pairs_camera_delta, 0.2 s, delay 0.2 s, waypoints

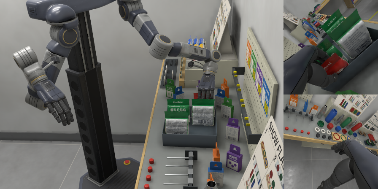R -299 75 1173, 8 88 47, 76 25 -60, 96, tips 15 -12 123, 21 106 124, 4 106 125, -13 107 122, -28 104 102. L 299 41 1573, 1 95 32, 38 -30 88, 17, tips 15 -31 125, 21 -63 126, 4 -63 126, -13 -60 122, -27 -62 109. Base. Camera 1708, -9 -87 -48

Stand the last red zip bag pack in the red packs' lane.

R: position x=+0 y=-1 z=+0 rotation rx=+0.3 ry=+0.1 rz=-0.1 thumb thumb_x=+0 thumb_y=+0 thumb_z=+0 | L: position x=+0 y=-1 z=+0 rotation rx=+0.1 ry=+0.0 rz=+0.0 grip=-17 thumb thumb_x=+1 thumb_y=-14 thumb_z=-4 index index_x=-1 index_y=+9 index_z=-3 middle middle_x=+0 middle_y=+5 middle_z=-2 ring ring_x=+0 ring_y=+5 ring_z=+0 little little_x=+0 little_y=+5 little_z=+0 | base forward=+0 left=+0 turn_left=+0.0
